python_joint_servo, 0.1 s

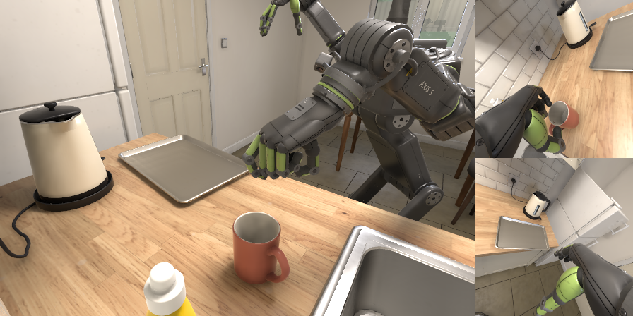R joints 138 16 -91 91 -80 91 -105, 426 6 1293, 0 0 -100, 100 0 0, 96, tips 15 -12 123, 21 106 124, 4 106 125, -13 107 122, -28 104 102. L joints 72 56 -31 54 62 -81 -15, 582 555 1078, 0 1 -100, -100 0 0, 28, tips 16 -17 107, 16 -77 107, 6 -44 74, -10 -40 66, -21 -39 59. Torso joints 436. Camera 704 893 1294, -13 -88 -45, -99 15 0
right.servo_j([2.403, 0.285, -1.594, 1.596, -1.392, 1.594, -1.830])
right.gripper.move(0.096)
right.move_thumb(0.015, -0.012, 0.123)
right.move_index(0.021, 0.106, 0.124)
right.move_middle(0.004, 0.106, 0.125)
right.move_ring(-0.013, 0.107, 0.122)
right.move_little(-0.028, 0.104, 0.102)
left.servo_j([1.259, 0.972, -0.537, 0.940, 1.081, -1.413, -0.263])
left.gripper.move(0.028)
left.move_thumb(0.016, -0.017, 0.107)
left.move_index(0.016, -0.077, 0.107)
left.move_middle(0.006, -0.044, 0.074)
left.move_ring(-0.010, -0.040, 0.066)
left.move_little(-0.021, -0.039, 0.059)
torso.move(0.436)

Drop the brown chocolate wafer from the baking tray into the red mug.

right.servo_j([2.402, 0.284, -1.596, 1.594, -1.394, 1.593, -1.832])
left.servo_j([1.190, 1.048, -0.505, 1.114, 1.130, -1.466, -0.167])
left.move_middle(0.006, -0.043, 0.074)
left.move_ring(-0.010, -0.040, 0.065)
